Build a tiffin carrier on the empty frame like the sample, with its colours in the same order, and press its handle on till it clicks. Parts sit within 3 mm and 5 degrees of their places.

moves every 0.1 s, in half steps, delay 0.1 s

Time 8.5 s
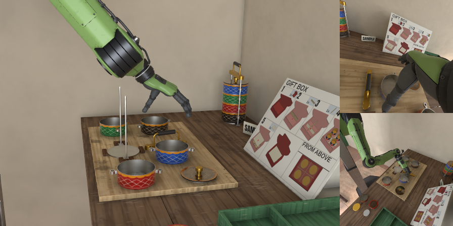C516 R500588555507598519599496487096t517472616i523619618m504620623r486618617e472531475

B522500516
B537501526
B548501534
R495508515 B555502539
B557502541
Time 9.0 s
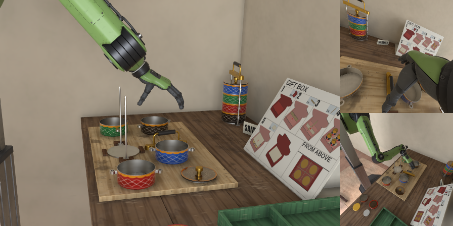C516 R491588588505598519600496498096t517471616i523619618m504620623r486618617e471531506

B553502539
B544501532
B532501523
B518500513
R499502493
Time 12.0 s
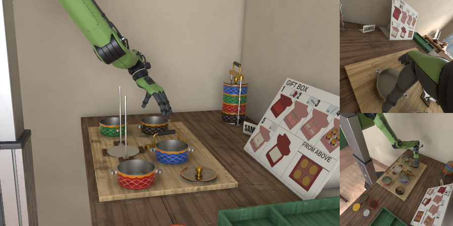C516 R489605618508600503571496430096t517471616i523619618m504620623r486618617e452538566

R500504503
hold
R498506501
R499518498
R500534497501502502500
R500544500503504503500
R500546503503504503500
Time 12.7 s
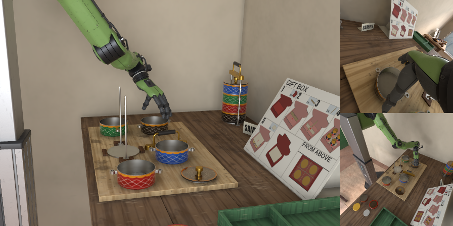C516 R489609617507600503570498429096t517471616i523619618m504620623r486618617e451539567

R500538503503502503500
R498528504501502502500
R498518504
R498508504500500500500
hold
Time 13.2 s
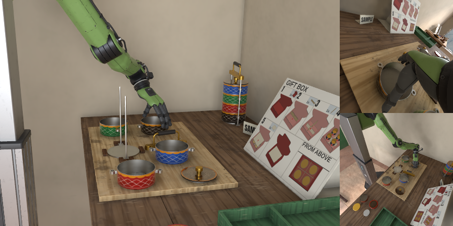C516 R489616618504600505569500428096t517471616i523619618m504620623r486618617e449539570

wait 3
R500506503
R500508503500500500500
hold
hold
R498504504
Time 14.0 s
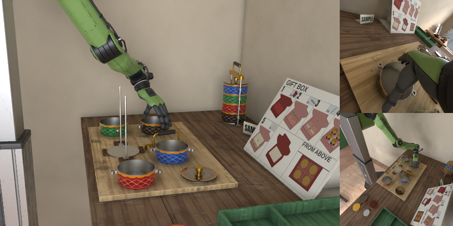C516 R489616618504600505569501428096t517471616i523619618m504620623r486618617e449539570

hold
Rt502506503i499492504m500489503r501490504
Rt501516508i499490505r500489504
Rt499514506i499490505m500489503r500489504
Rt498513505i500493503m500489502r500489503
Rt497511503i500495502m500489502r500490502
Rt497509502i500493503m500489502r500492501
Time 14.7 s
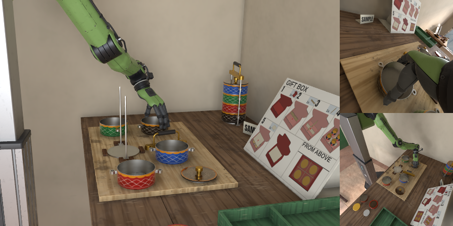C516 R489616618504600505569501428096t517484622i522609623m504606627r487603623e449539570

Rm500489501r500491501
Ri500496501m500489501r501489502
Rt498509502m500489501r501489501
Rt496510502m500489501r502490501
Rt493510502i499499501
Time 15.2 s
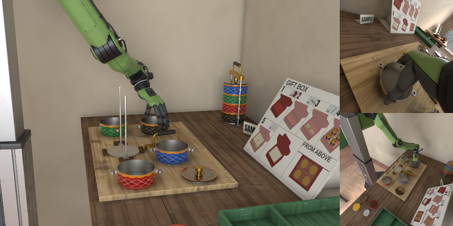C516 R489616617504600504569500428096t517484622i522605624m503604627r486600623e449539569

hold
hold
hold
hold
R497508505
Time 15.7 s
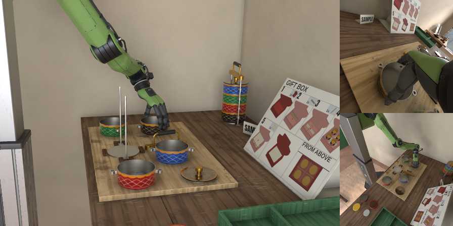C516 R489616617504600505569500428096t514484621i522606624m503604627r486600623e449539569

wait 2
R498486507499500498500
R498466507496498495500
R495452507496490495500
R491448505496482498500
R487448506496474498500
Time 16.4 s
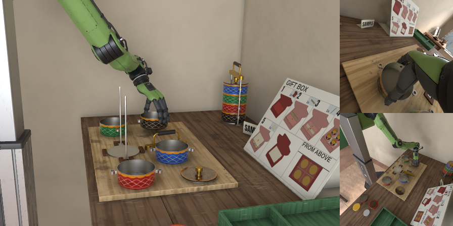C516 R488608618506600503573497431096t514484621i522606624m503604627r486600623e452539564

R481450506497470500500
R475452505497468500500
R472452508498468501500
R471454506498472501500
R473460505500474500500
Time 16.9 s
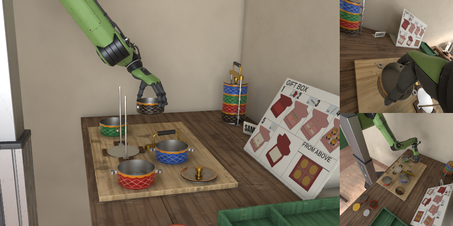C516 R483593619505600502589496455096t514484621i522606624m503604627r486600623e457538555

R477472504500480500500
R484482503500488500500
R491492505500494500500
R495500504
hold
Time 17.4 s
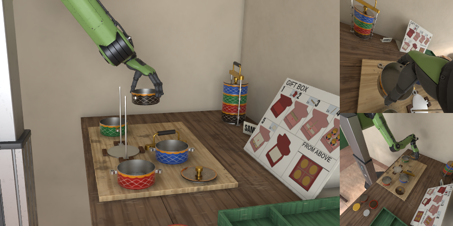C516 R479586619505600503594496467096t514484621i522606624m503604627r486600623e459537552

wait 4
R496502501
hold
hold
hold
B496500498
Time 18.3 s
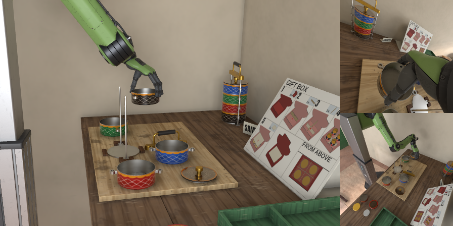C516 R479586619505600503594496467096t514484621i522606624m503604627r486600623e459537552

B485500493
R497502500 B470500485
B457501476
B448502470
R499500493500500500500 B443502470
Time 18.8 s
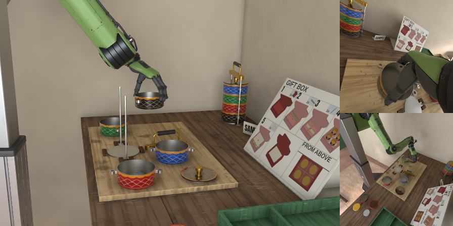C516 R487586595506600503592496461096t514484621i522606624m503604627r486600623e463537530

B444502473
B452502476
B463501482
R495504510 B477501491
hold
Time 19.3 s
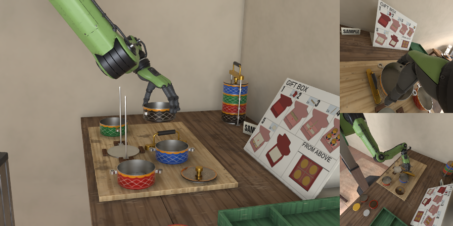C516 R495586562506600502589496454096t514484621i522606624m503604627r486600623e466538500

hold
hold
hold
hold
hold
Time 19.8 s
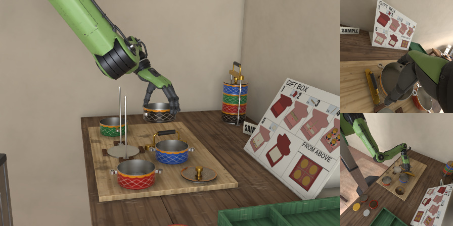C516 R495586563505600502589496454096t514484621i522606624m503604627r486600623e466538500

hold
hold
hold
hold
R489492502500492500500 B500500500
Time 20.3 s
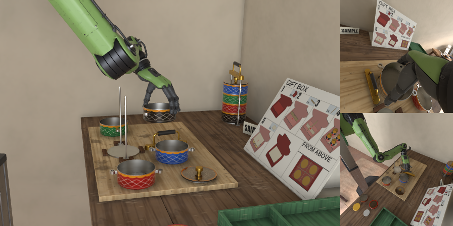C516 R495586564506600502589496454096t514484621i522606624m503604627r486600623e466538500

R480480504500484500500
R470468508500476500500
R461460507498470501500
R457454505498468501500
R456454504500466500500
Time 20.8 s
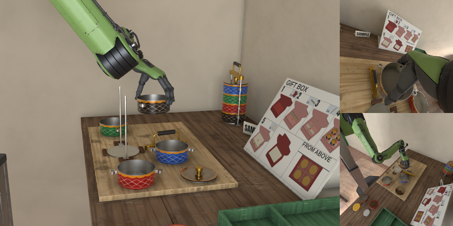C516 R487576564505600502597496476096t514484621i522606624m503604627r486600623e468536495

R456456504502466499500
R454456502502466499500
R453460501502466499500
R453464498502466499500
R452468496502468499500
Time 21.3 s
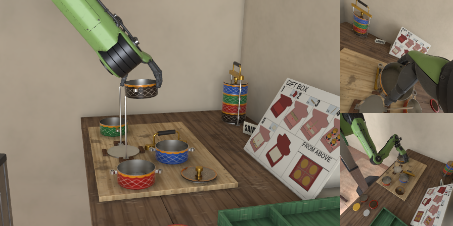C516 R476564564505600506600495508096t514484621i522606624m503604627r486600623e471534490

R449476493501468502500
R448490492501466502500
R448502492501466504500
R458514494501472504500
R470526496498478504500
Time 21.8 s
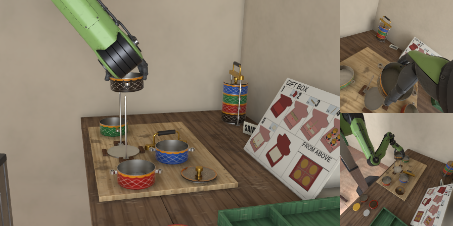C516 R464561562501600508593496537096t514484621i522606624m503604627r486600623e470534483

R483530499498488504500
R490528501
R494520502500500503500
hold
hold
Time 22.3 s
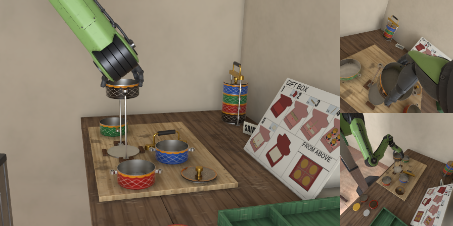C516 R462566562498600507591499542096t514484621i522606624m503604627r486600623e468535480

R497504500
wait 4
R494502500
R496502498
hold
hold
hold
R496508498
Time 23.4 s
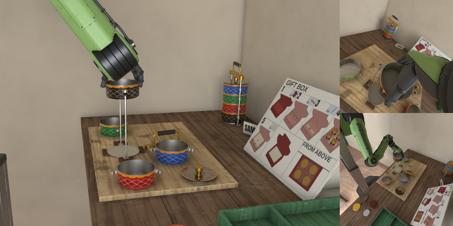C516 R462566562498600507591499542096t514484621i522606624m503604627r486600623e469535480

R496514498
R496516498501500502500
R496516498501500502500
R497516500
R496516501498500501500
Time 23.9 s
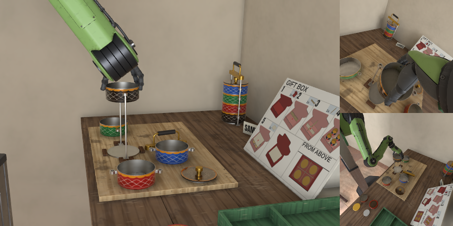C516 R462569561496600507591500542096t514484621i522606624m503604627r486600623e468534478

R496516501
R496516501
R497512500501500502500
hold
hold
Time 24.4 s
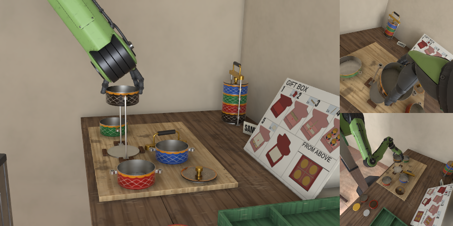C516 R462571561495600507591501542096t514484621i522606624m503604627r486600623e468535478

hold
R496506501
R496514501e497514505
R496526501e498528504
R494538500e498540504
R494548500e497546503
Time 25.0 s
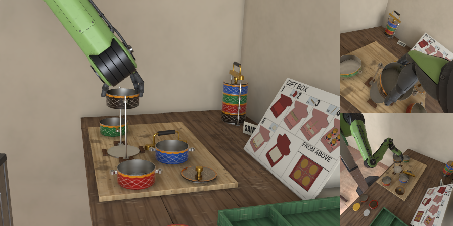C516 R462576561495600507591501542096t514484621i522606624m503604627r486600623e467539478

R496558501e496548501
R496558501e496548501
R496554501e497546503
R494548500e498546504
R494548500e497546503
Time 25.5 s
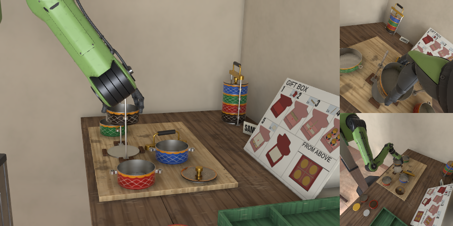C516 R462590561495600507591502542096t514484621i522606624m503604627r486600623e467552477

R496548501e498546504
R496550501e498546504
R496548501e498546504
R494548500e498546504
R494550500e497546503
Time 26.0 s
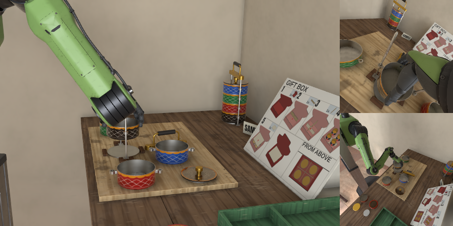C516 R462602561495600507591502542096t514484621i522606624m503604627r486600623e467565477

R496550501e498546504
R496548501e498546504
R496544501e500546506
R496536501e501544507
R496526501e501532507
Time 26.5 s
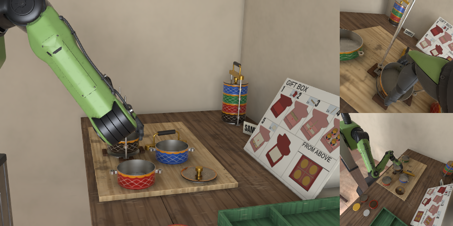C516 R462614561495600507591501542096t514484621i522606624m503604627r486600623e467577478

hold
hold
hold
hold
Rt498497499i501506497m500507499r500504500
Rt498491496i501504498m500511497r499511497
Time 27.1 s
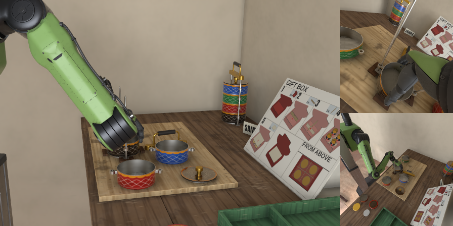C516 R462615562495600507591501542096t514483621i522607624m503605627r486601623e468578478

Rt501490496i502504498m500511497r499511497
Rt503490495i501509496m500511497r499511496
Rt503491495r500508497
Rm501504499r500506498
Rt501497498i499502499r501503499
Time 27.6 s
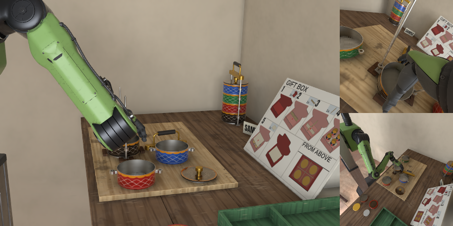C516 R462615561495600507591501542096t516470615i523618619m503620624r485617618e467578478

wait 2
R497502500
R497494500e500490503
R497482500e497478503
R497470500e498466504
R497460500e500462506
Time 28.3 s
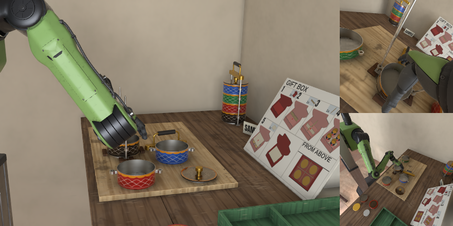C516 R462611561495600507591501542096t517470614i522619618m504620623r486618618e467574478

R497450500e501458507
R497450500e501456507
R498454501e500456506
R498460501e498458504
R497460500e498458504
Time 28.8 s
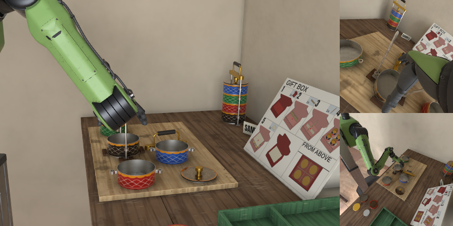C516 R462598561496600507591501542096t517470614i522619618m504620623r486618618e468562478

R497460500e500458503
R497458500e500458503
R497456500e500458506
R497456500e500458506
R498460501e500458503
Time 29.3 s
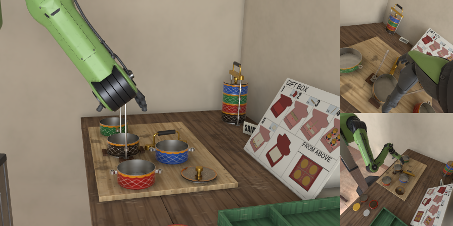C516 R462585561496600507591501542096t517470614i522619618m504620623r486618618e468549478

R498460501e500458503
R497458500e500456503
R497464500e498458501
R497474500e497462500
R497488500e497476500
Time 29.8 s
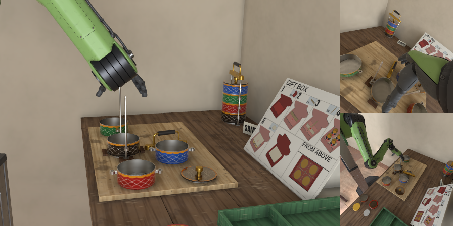C516 R462574561495600507591501542096t517470614i522619618m504620623r486618618e467537478

R497498500
hold
hold
hold
R497484500500502497500
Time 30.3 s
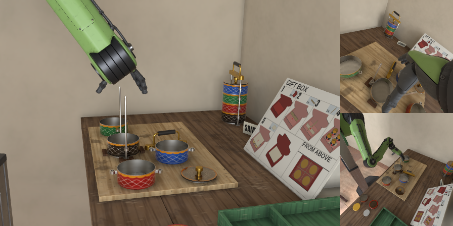C516 R462573561495600507591501542096t517470614i522619618m504620623r486618618e467536478

R497468497502508496500
R501476486502518499500
R505494472501530502500
R509512461500534503500
R509526452497536503500
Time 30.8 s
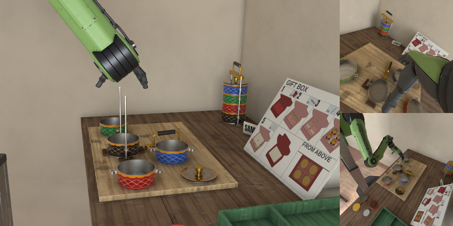C516 R463568557497600509596501527096t517470614i522619618m504620623r486618618e469535478

R511538448494536502500
R511544446491536502500
R510548444493536501500
R510548444494534500500
R508548445494532500500
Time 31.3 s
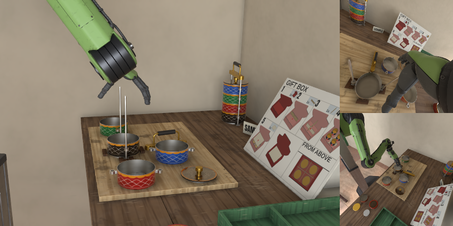C516 R467578542497600505600503493096t517470614i522619618m504620623r486618618e467534471

R507546449494530500500
R503536461496524498500
R502524475499516498500
R500514487499508498500
hold
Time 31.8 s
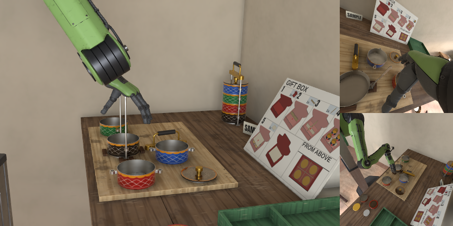C516 R469586531498600502596502472096t517470614i522619618m504620623r486618618e465534466

hold
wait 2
B500500499
B501500489
B502500471
R497506500 B502500454
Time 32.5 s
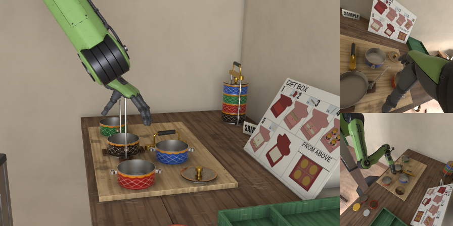C516 R470586530499600502595502469096t517470614i522619618m504620623r486618618e464534463

B502500447
R497504497 B503500450
B503500463
B501500482
R495504507
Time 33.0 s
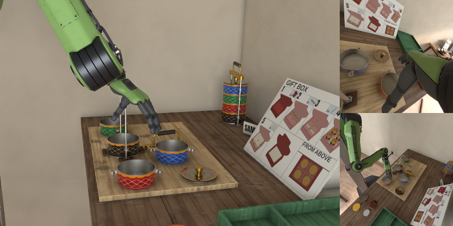C516 R478587514499600502589502454096t517470614i522619618m504620623r486618618e462534451

hold
hold
hold
R499518493500508500500
R503534485499518498500
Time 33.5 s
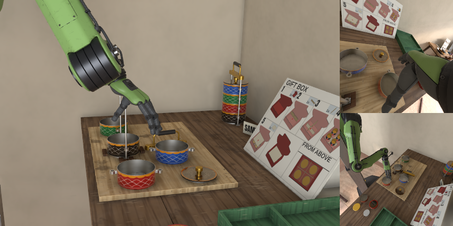C516 R478587514499600502589502454096t517470614i522619618m504620623r486618618e461535451

R503548476496528498500
R505556472496532498500
R505560472497532497500
R505558475499532496500
R501546483499526496500
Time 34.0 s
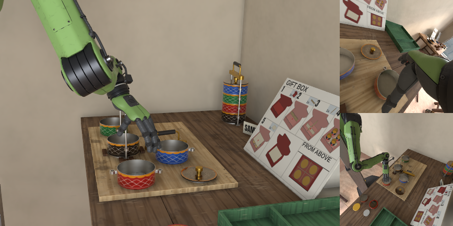C516 R480600507501600500573499432096t517470614i522619618m504620623r486618618e456539453

R498534491499516498500
R497520497499508498500
hold
hold
hold
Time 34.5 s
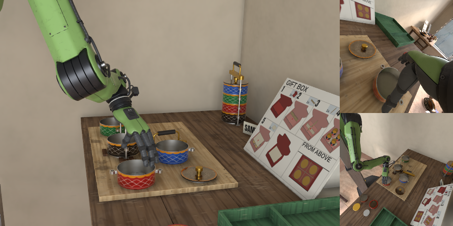C516 R480606505502600499565498424096t517470614i522619618m504620623r486618618e454540454

hold
R497528500501502502500
R497552500501506504500
R497556500501506504500
R498546501503504503500
R497530503
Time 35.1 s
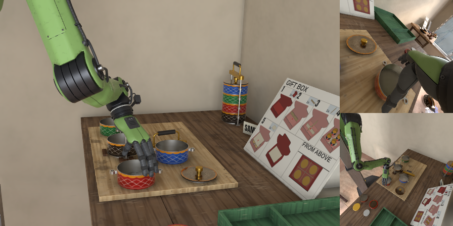C516 R480614504500600500563500422096t517470614i522619618m504620623r486618618e451543456

hold
hold
hold
R497504500t502503502i499492504m500490503r501490504
Rt502512507i499490505m499489504r500489504
Rt500516508i500490505m499489503r500489504
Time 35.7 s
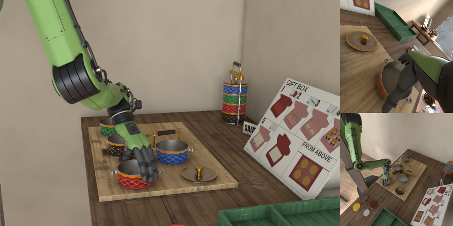C516 R480616504499600501562501422096t518471616i522615620m504615625r487613620e451543457

Rt498516506i500492503m500489502r500489503
Rt498515504i500494502m500488502r500491502
Rt496515504i500492503m500489502
Rt495516503i499489503m500488501r501494501
Rt494519503m501489501r501493501
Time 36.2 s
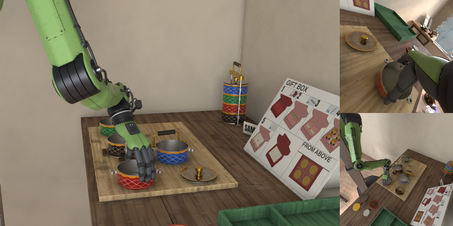C516 R480616504499600500562501422096t516484621i522607624m503604628r486601623e451543457

hold
Rt495519503m501488501r501492501
Rt496517503
hold
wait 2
R496480501499500498500
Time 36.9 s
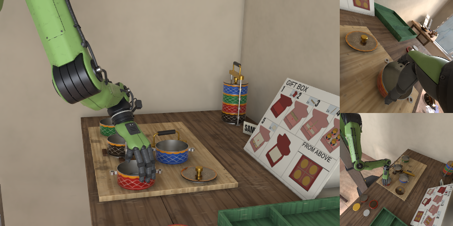C516 R480616504499600501562501422096t515486622i522606624m503606627r486602623e451543457

R495456504496496495500
R502442511496486498500
R506442519496474501500
R510440531496468501500
R515440539496466501500t496516503
